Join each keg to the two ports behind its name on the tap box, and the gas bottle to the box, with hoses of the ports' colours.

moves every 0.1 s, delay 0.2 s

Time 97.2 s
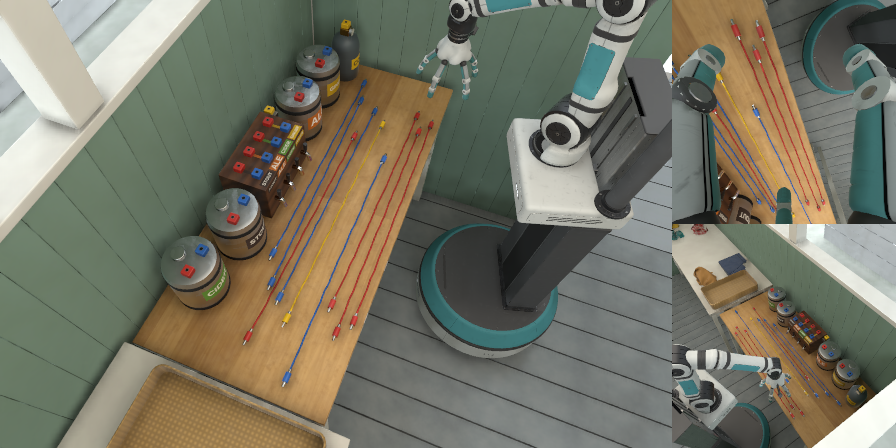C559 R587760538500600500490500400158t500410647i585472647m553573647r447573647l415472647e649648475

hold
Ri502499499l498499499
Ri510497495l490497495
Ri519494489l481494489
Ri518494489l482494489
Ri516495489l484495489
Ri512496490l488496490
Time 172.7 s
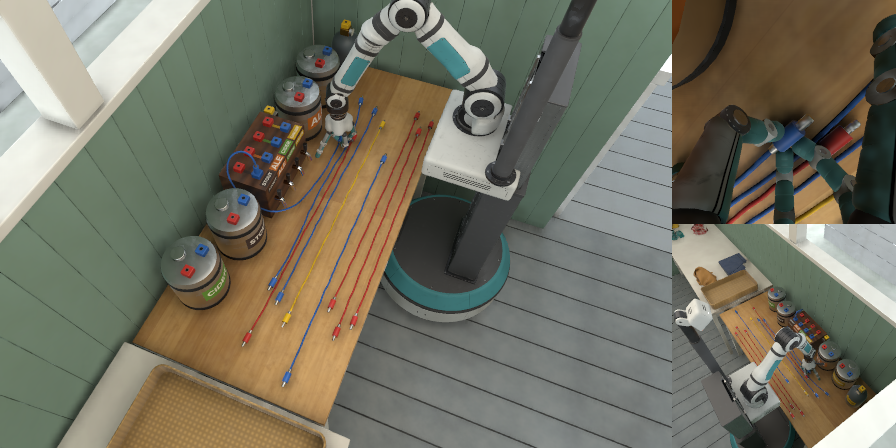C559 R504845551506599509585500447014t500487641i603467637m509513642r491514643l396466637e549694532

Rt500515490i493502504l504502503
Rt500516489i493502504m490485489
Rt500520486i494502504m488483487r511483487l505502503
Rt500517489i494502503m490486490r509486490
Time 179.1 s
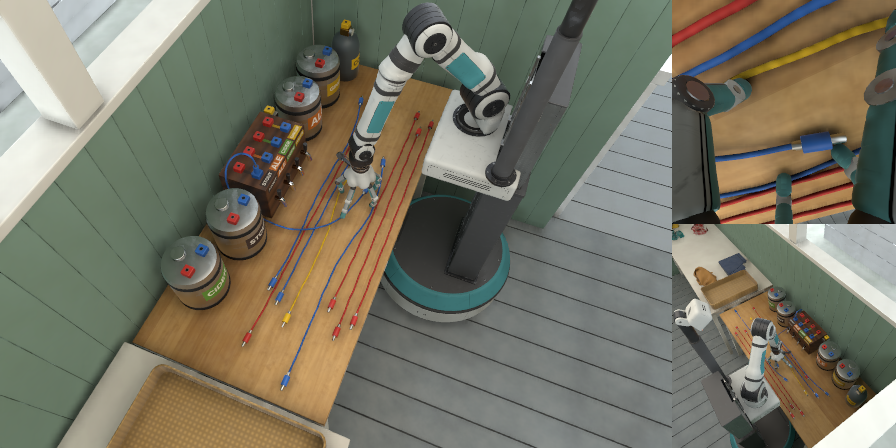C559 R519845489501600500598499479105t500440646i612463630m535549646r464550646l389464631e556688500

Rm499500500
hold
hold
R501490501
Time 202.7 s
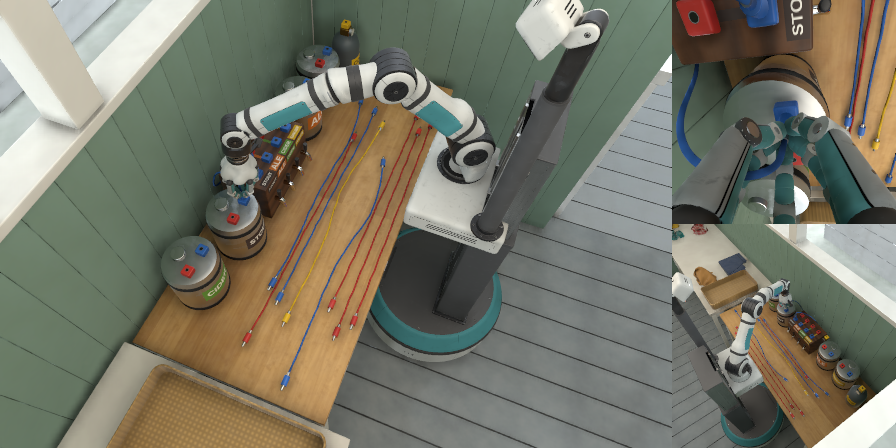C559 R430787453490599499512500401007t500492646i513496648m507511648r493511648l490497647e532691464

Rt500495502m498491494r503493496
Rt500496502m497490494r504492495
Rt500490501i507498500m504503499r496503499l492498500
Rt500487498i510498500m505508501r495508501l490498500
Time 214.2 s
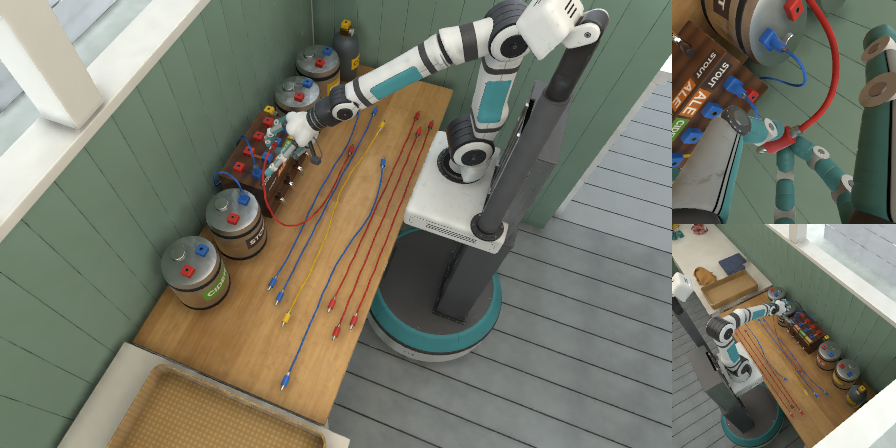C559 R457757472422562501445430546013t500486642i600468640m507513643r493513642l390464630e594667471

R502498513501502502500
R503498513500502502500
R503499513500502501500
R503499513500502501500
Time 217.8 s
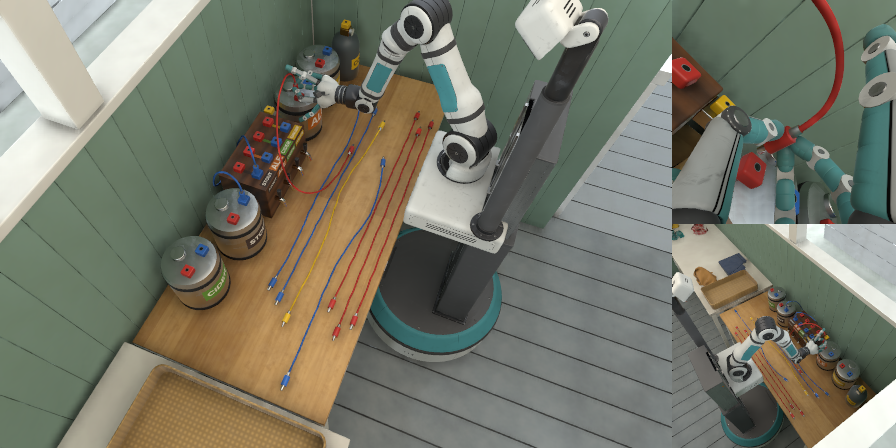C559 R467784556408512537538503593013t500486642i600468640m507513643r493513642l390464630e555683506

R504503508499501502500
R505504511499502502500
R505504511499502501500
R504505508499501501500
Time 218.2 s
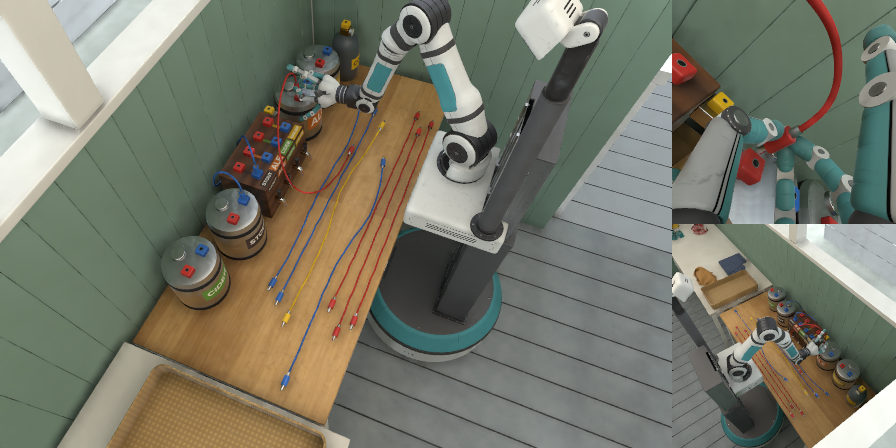C559 R468786559408511538539505592013t500486642i600468640m507513643r493513642l390464630e554685508

R503506503
R501506500
R500505500
R501505499
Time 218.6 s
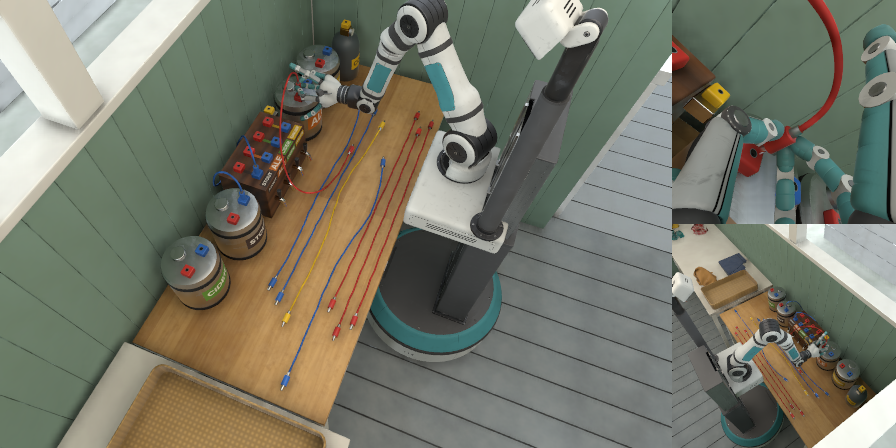C559 R469788561408511539540506592013t500486642i600468640m507513643r493513642l390464630e553687511

R502504499
R501505500
R501505500
R501505500
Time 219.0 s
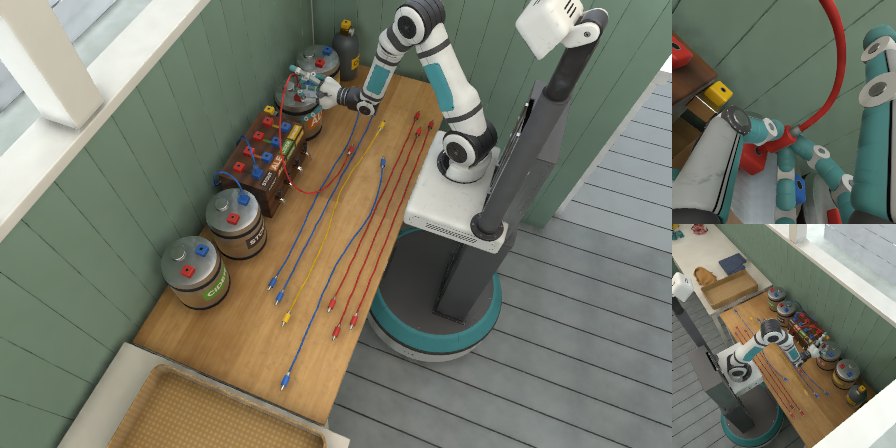C559 R469789561408510539539506592013t500486642i600468640m508512643r494513642l390464630e552688511

hold
R501505501
hold
R501503501
R501496501
R501488500500498499500
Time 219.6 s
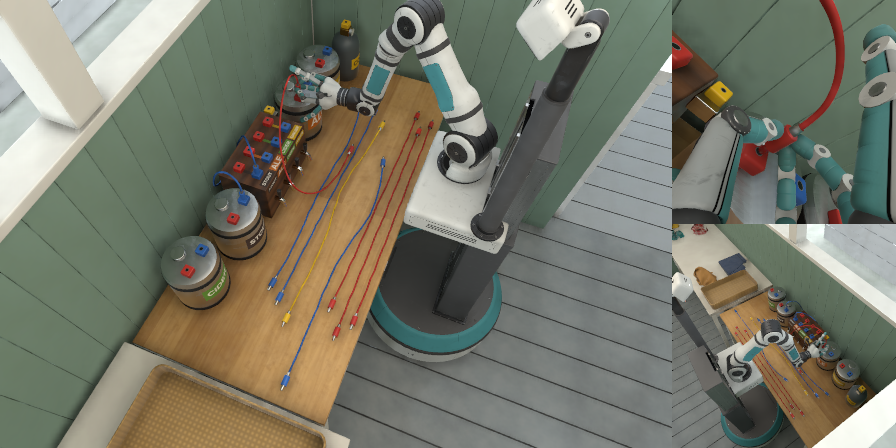C559 R469790561408509539539506592012t500486642i600468640m509512643r495513642l390464630e552688512

R498484493
R496486486
R497492488
hold
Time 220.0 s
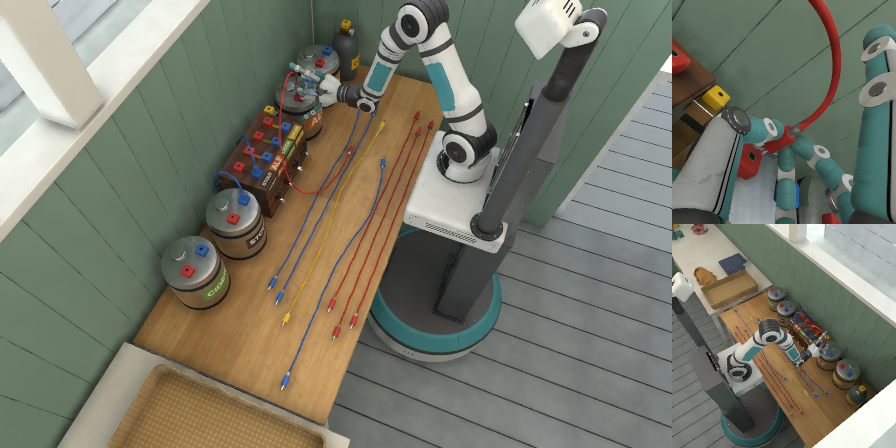C559 R468785559408510537538506592012t500486642i600468640m508512643r494513642l390464630e554684508

hold
hold
R505503506500501501500
R507508511501502503500
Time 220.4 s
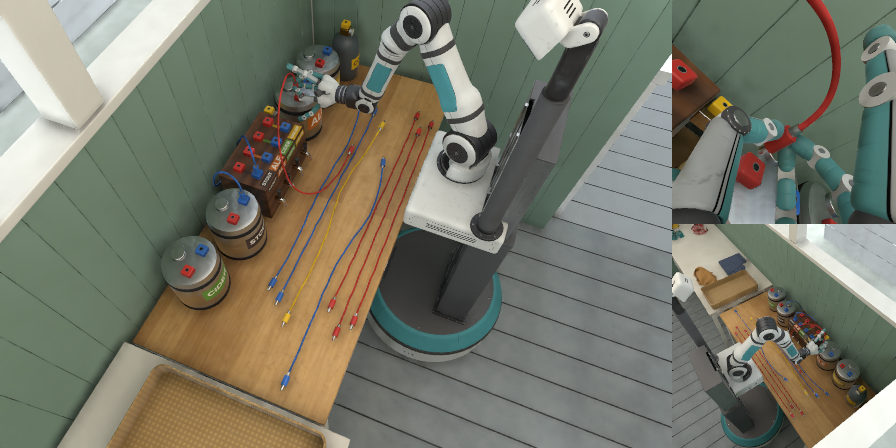C559 R468784557408511537538506592012t500486642i600468640m508512643r494513642l390464630e554684507

R506509510
R503507504
R501505500
R501506499
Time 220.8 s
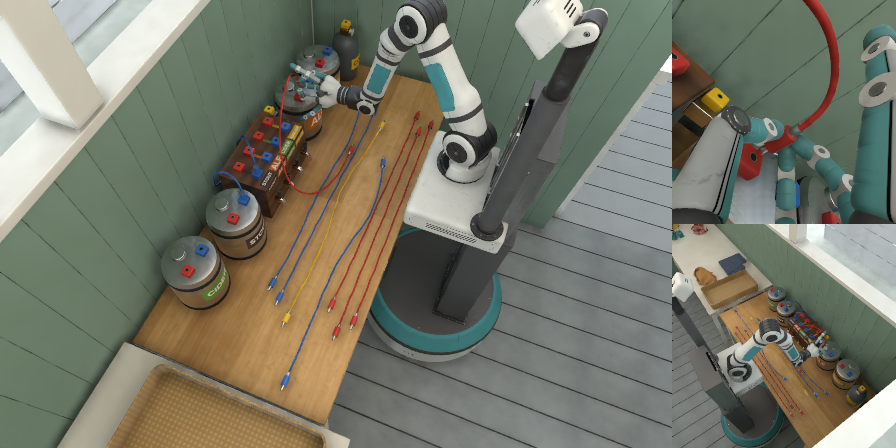C559 R469787561408508539539506592012t500486642i600468640m508512643r494513642l390464630e552687511

R501505500
R501504499
R501504499
R501504500
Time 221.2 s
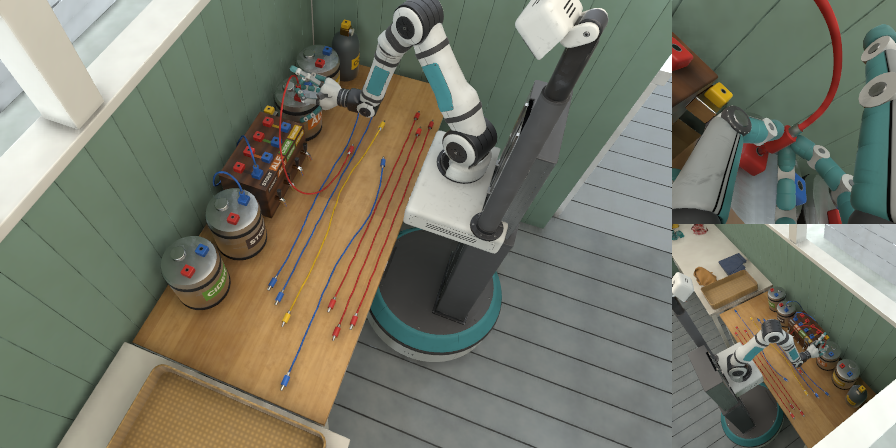C559 R469790560408508539539506592012t500486642i600468640m508512643r494513642l390464630e551689512

hold
hold
R501503500
R501505500501500500500
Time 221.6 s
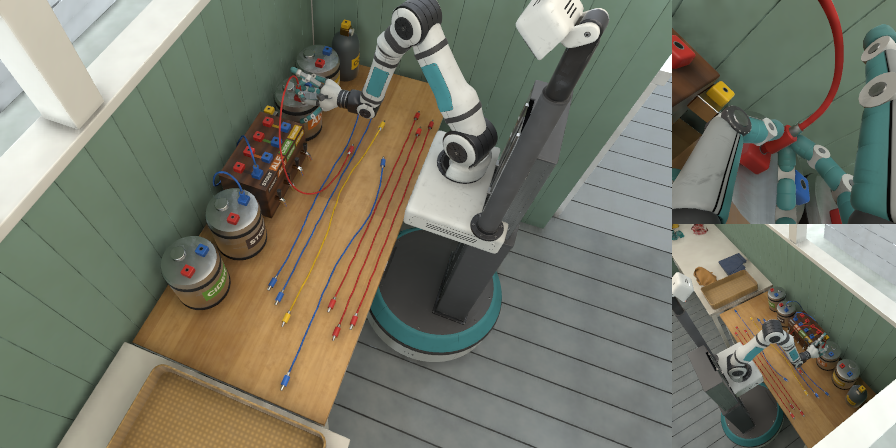C559 R469790560408507539539506592013t500486642i600468640m508512643r494513642l390464630e550690513

R501506500
R501506500
hold
R501503500
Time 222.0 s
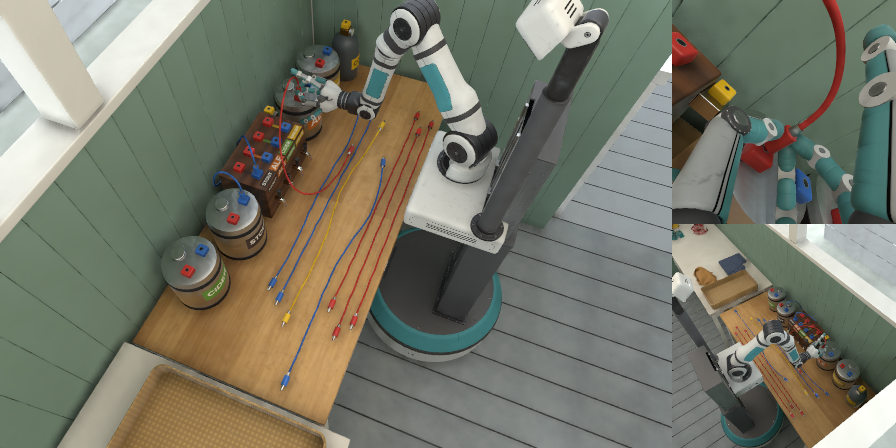C559 R469792560408507539539505592012t500486642i600468640m509512643r494513642l390464630e550691513

hold
hold
Rt500495499m506508499r494507499
Rt500483500
Rt500483499r493507499
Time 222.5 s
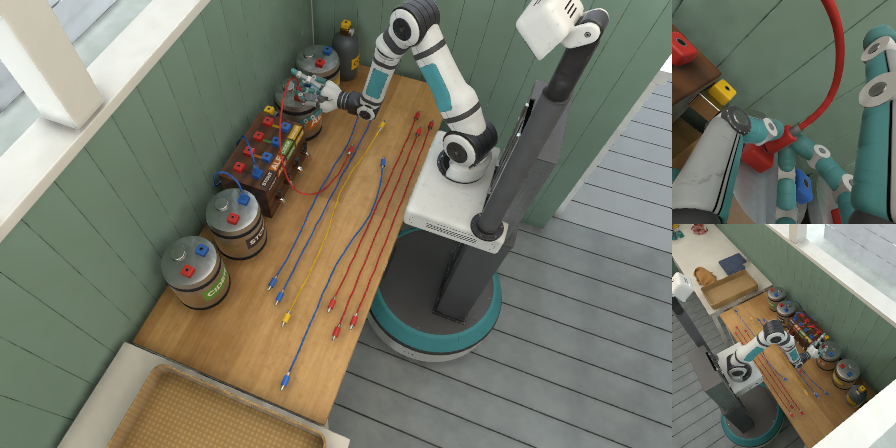C559 R469792560408507539539505592014t500485642i600468640m509513643r494513642l390464630e549691514

R501500501501500500500t500484502m506509500r493507499
R501499500t500499503m504506502r491510503
Rt500506503m502503502r488513505l498499499
Rt500509501r486515506l497499498
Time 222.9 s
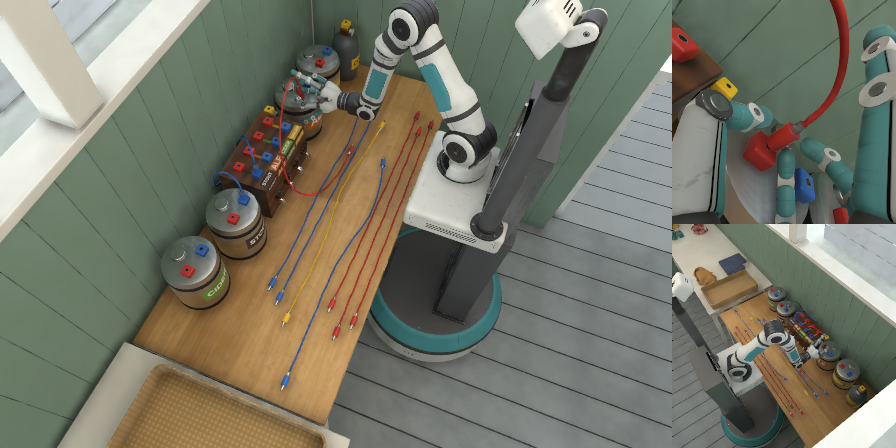C559 R469793560408507539539504592038t500468642i600468640m515521642r488520640l389464630e549691514

Rt500506500r486512505l498499499
R502501501r488508505l501500500
Rr493501503
Rr498495500
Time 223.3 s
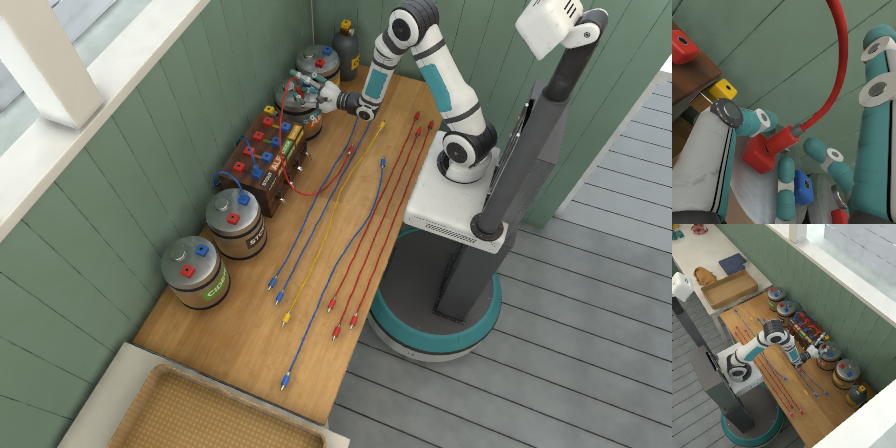C559 R469792560408507539539504592043t500477644i600468640m517523644r480531646l387463628e549691513

Rr499494499
Rr498496500
R502499501r496497501l497501498
R502496502499500500500l495501497
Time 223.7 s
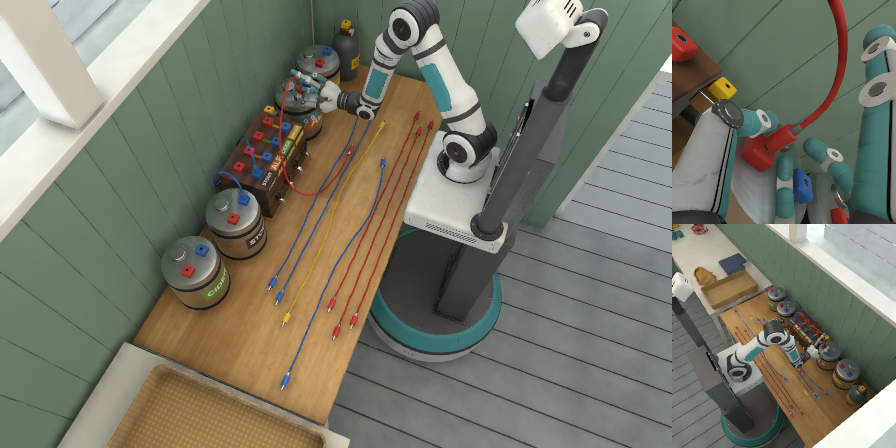C559 R469792560408507539539504592040t500477644i600468640m516523644r482527646l390463630e549691514

R502495502497502494500r497497500l494502496
R502495500494504487500r499498500l496503498
R500494499491509482500l500502501
R500496499489513480500t500499501m500499501l503500502
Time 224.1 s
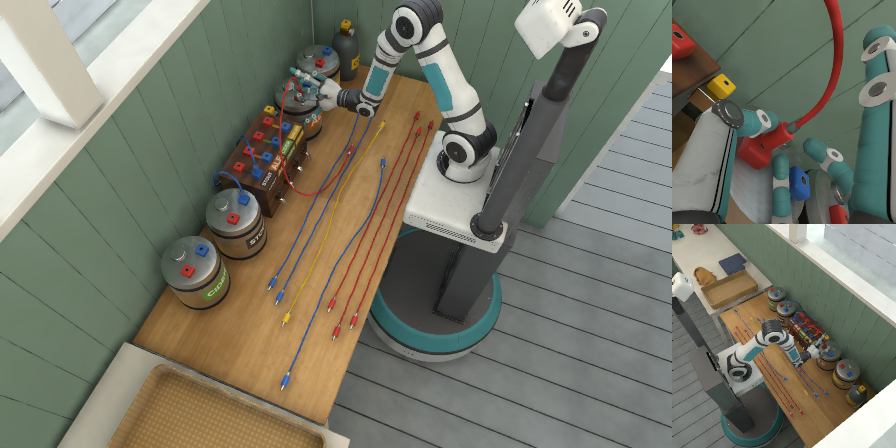C559 R470791561410514540541504591040t500477644i600468640m516523644r478524647l385464627e551689512

R500497498492509486500t500498501l504499503
Rm499499501l503498502
Rt500499501m499499501
Rt500499501m499499501
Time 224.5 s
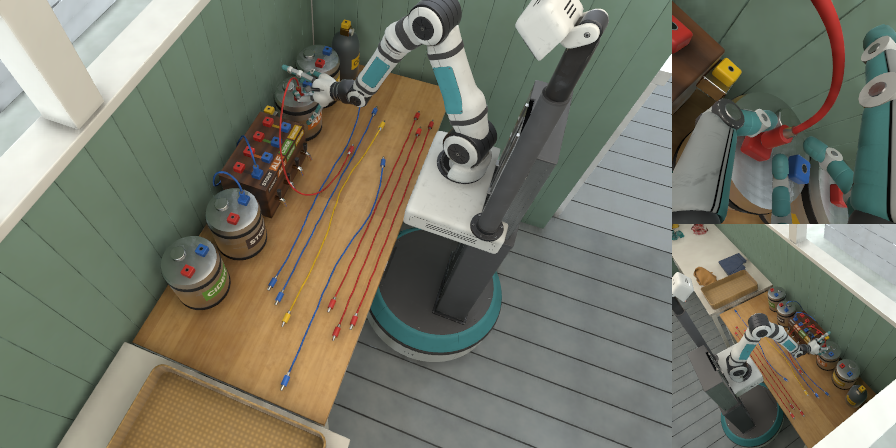C559 R470791561421539548554504584041t500475645i600468640m516522645r478524647l387464629e558678499

R501499499t500499501m500499501
hold
R500498499498501496500m500500501
R500498500495503491500
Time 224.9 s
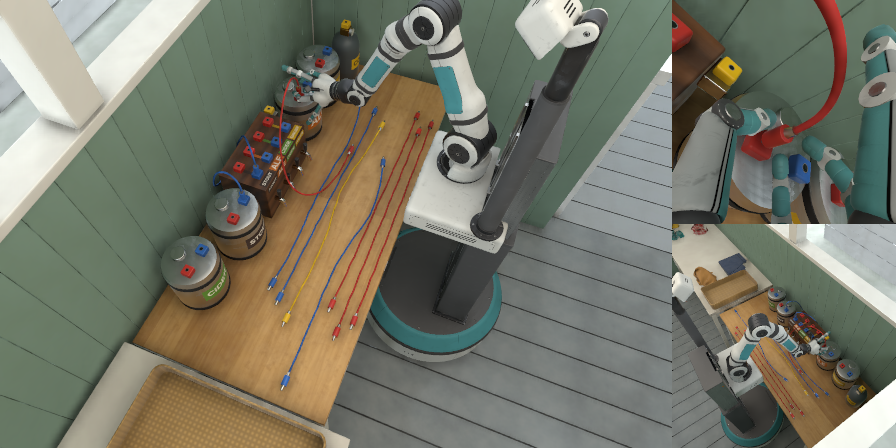C559 R470791561421539548554504584041t500474646i600468640m516522646r478524647l388463629e558678499

R500497500492504485500
R500497501489505480500
R498495501487503478500
R498496501485501477500
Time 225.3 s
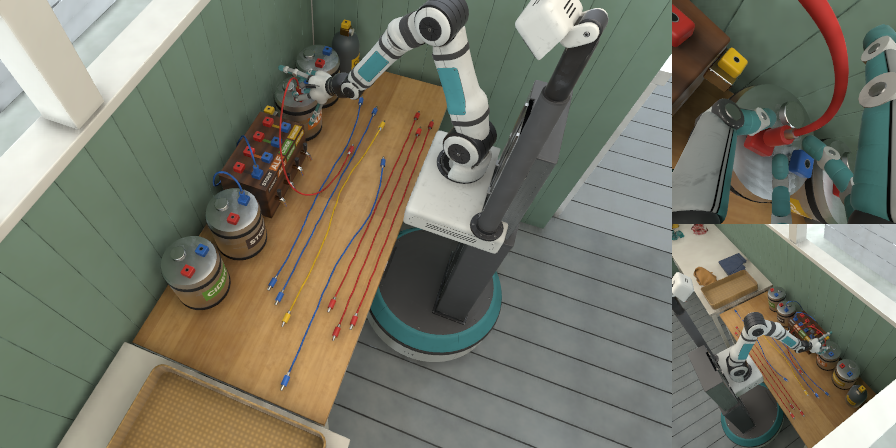C559 R470791561434558547559502581041t500474646i600468640m516522647r478523647l388463629e562675493

R499497501484500477500
R499498501483500477500
R499498501483500477500
R499499502483500476500
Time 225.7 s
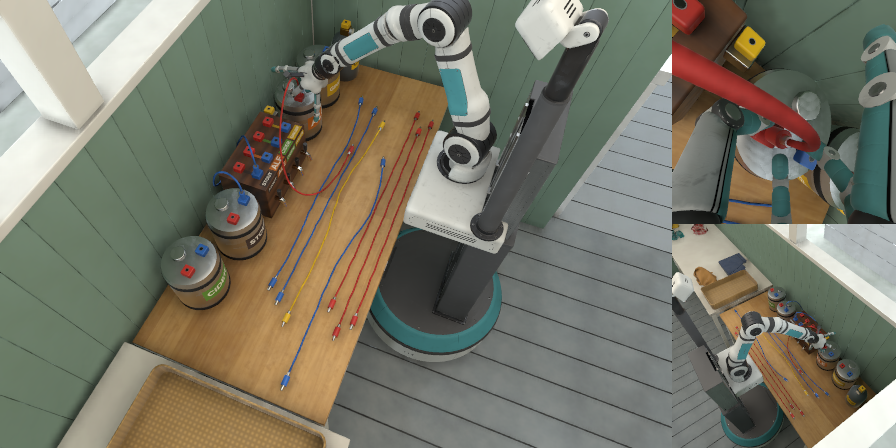C559 R469791561458585530560501580041t500474646i600468640m516522647r478523647l388463629e561676494

R499499502484500478500
R499500502486500481500
R501499501491500487500
hold
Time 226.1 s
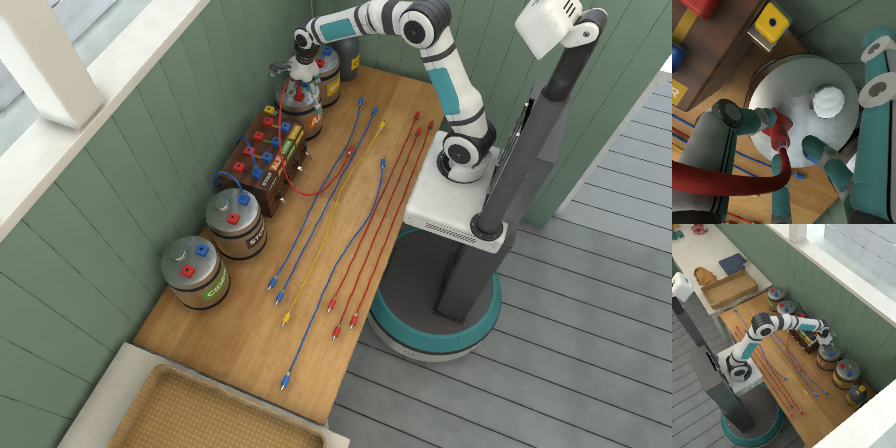C559 R468791561484598511560501580041t500474646i600468640m516522647r478523647l388463629e553681499

R502499499
hold
hold
hold
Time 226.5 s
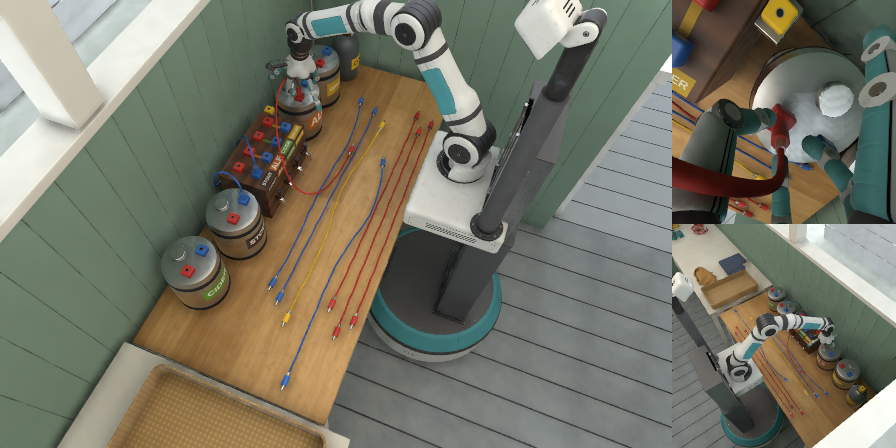C559 R469791561492599506560500580041t500474646i600468640m516522647r478523647l388463629e549685503

hold
R500500500
hold
hold
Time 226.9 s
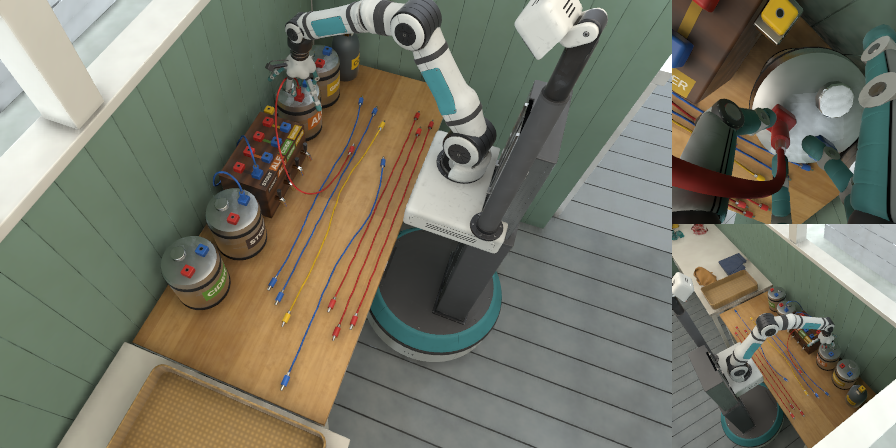C559 R469791561492599506560500580041t500474646i600468640m516522647r478523647l388463629e549685503

hold
Rt500502500i513495489m498498500r506499499l499500500
Rt500504500m497496500r507497499
Rt500505500m497496500
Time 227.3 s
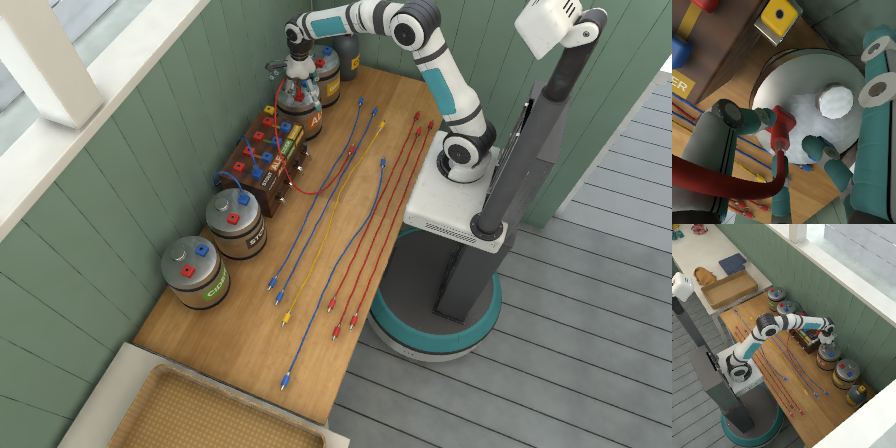C559 R468791561492599506560500580040t500474646i601468638m516522647r478523647l388463629e548685503

Rt500505500m497496500r504497500
Rt500505500m497496500r503497500
Rt500505500m497495500r503497500
Rt500505500m497495500r503496500
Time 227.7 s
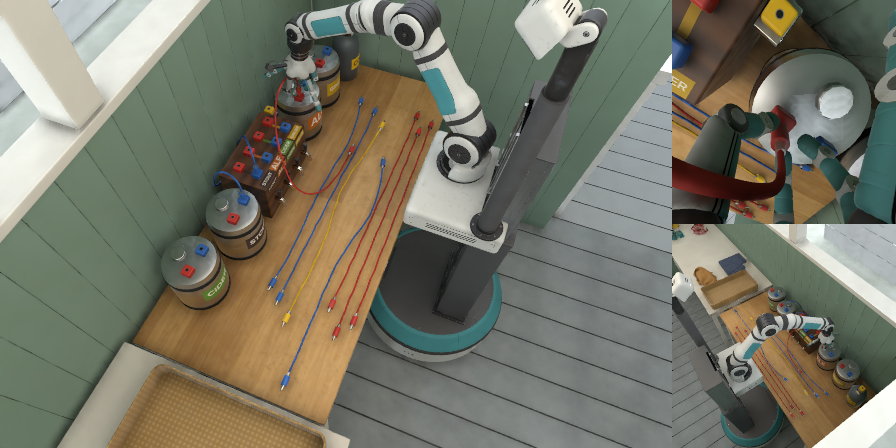C559 R468791561492599506560500580028t500480646i612463629m512517647r485520647l387463629e548685503

Rt500499500m497495500r503496500
R502499500m496495499r503496500
Rm496495499r503496500
R502499500m496495500r503496500
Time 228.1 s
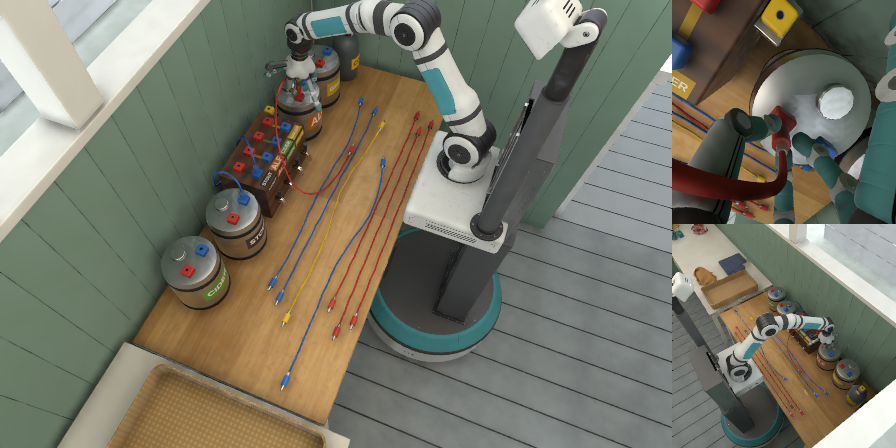C559 R468791561492599506560500580020t500481647i612463629m509512647r488516647l387463629e549685503

Rm498498500r503496500
Rm500500499r503496500
Rr503496500
Rr503496500
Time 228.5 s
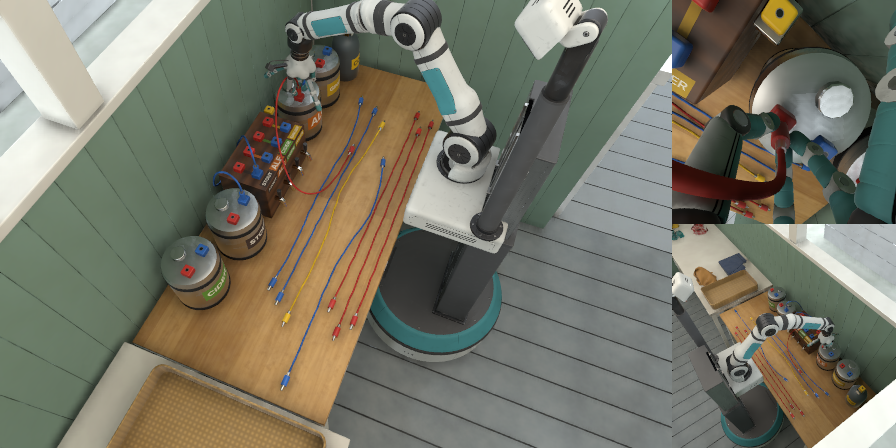C559 R469791561492599506560500580015t500480647i612463629m507509648r491512647l387463629e549685503

Rt500501499r501498499
Rt500515492i498501502m491489493r508489492l502501502
Rt500529481i496501504m484479482r515479481l505502505
Rt500536471i494502505m480473473r520473472l506502505
Rt500531477i494502505m483477478r517477478l506502505
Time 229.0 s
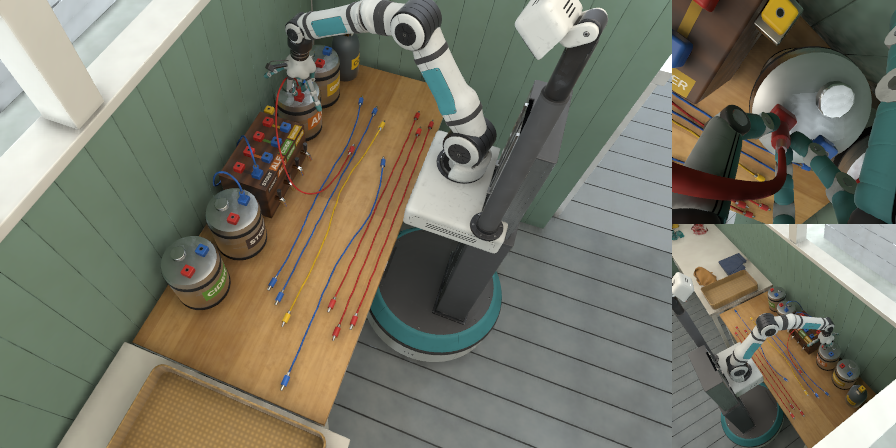C559 R469791561492599506560500580012t500481646i612463629m507509646r493510647l387464629e549685503

Rt500525482i494502505m486481483r514481483l506502505
Rt500525483i494502505m486481484l506502505
Ri494502504l506502505
Ri494502504r514480483l506502504
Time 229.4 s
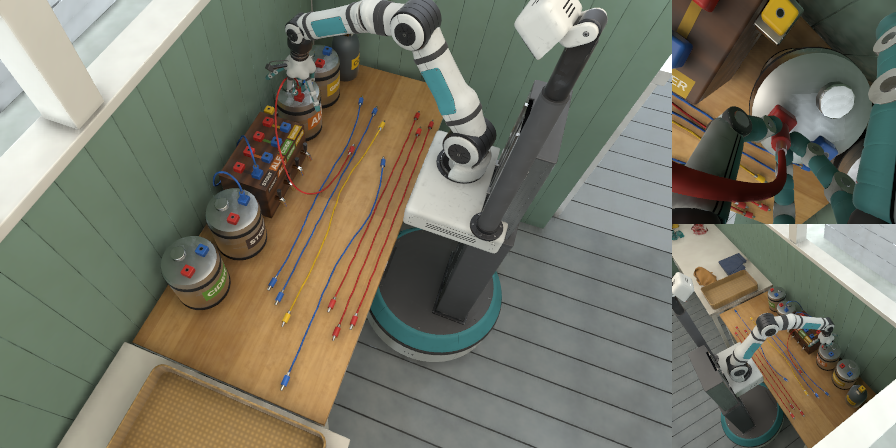C559 R469791561492599506560500580010t500483645i606466635m506508646r494509646l394466635e549685503

Ri494502504l503501502
R501498499i493502504
Ri493502504l503500501
Ri494502503
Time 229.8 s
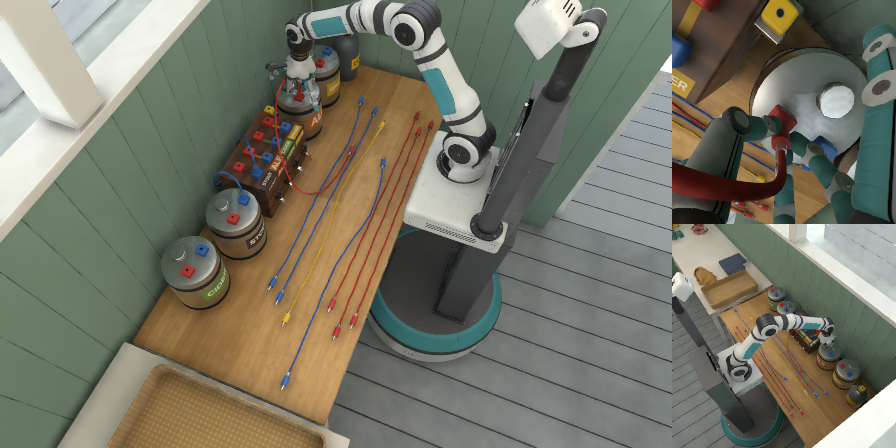C559 R469791561492599506560500580010t500483645i598468640m506508646r494509646l401468640e549685503

Ri495502503l503501502
Rl505502503
hold
Rl502501501
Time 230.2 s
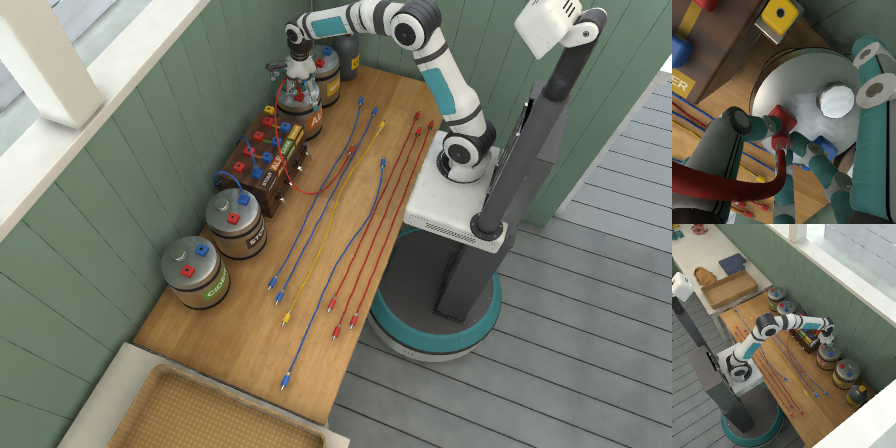C559 R469791561492599506560500580010t500483645i592470644m506508646r494509646l404468642e549685503

Ri499500500l501500500
hold
Rl502501501
hold
Rl503501501
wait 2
Ri494502501l505501501
Ri478507507l519506506
